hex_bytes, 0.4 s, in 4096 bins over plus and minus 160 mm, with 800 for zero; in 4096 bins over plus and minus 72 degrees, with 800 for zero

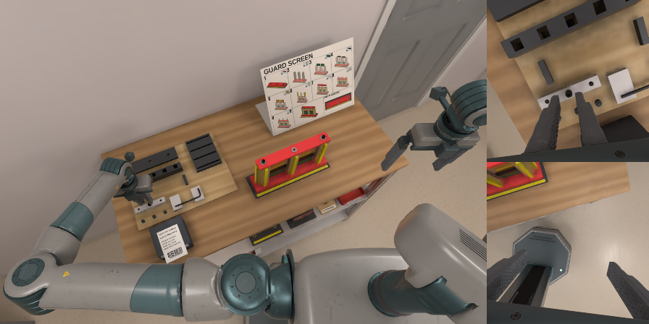R 433 706 353, 0 100 0, 100 0 -1, 128. L -394 1010 370, 0 100 -1, 99 0 16, 25. Base. Camera 1084, -3 89 46, 100 3 0

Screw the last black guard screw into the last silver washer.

7FC8007FF800800800000800800834800800800CDF800800800
